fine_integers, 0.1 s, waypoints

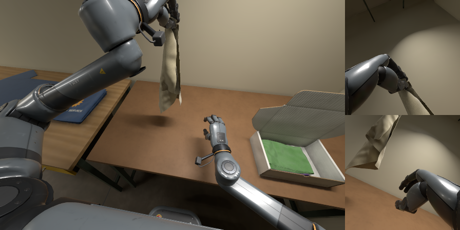R 495 -94 152, 74 22 -64, 66 -6 75, 32, tips 17 23 123, 26 71 124, 6 73 124, -15 72 121. L 581 75 535, 75 -30 -58, -54 21 -81, 0, tips 16 -34 124, 24 -49 124, 6 -52 127, -13 -48 121. Base. Head 9 49. Camera 127 12 626, 65 10 -75, 15 -99 0
49475,-9383,15184,17448,18129,10350,3209,1701,2299,12324,2569,7067,12438,560,7250,12408,-1480,7169,12090,58096,7536,53512,-13597,19968,-10259,4,1595,-3403,12431,2362,-4882,12438,560,-5231,12666,-1264,-4804,12145,0,0,0,1508,8517

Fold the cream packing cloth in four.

49721,-6554,16912,19277,15958,12046,3262,1695,2158,12370,2593,7032,12392,560,7201,12460,-1523,7150,12094,58158,7454,53443,-13628,20073,-10214,0,1907,-5686,11620,2279,-3778,12002,560,-4301,12206,-1218,-4791,12136,-1,-2,0,1596,8508
